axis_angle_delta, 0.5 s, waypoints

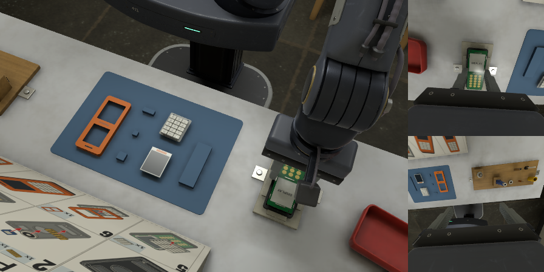R 427 -162 1075, 0 0 -100, 0 -100 0, 110. L 447 351 833, 0 -3 -100, 1 -100 3, 39. Camera 735 313 1386, -47 -18 -87, -40 91 3

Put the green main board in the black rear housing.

right position: 0.0 -0.1 0.0; rotation: 0.49 -0.78 0.39 0.1
left position: -0.2 -0.1 -0.4; gripper: 3.4
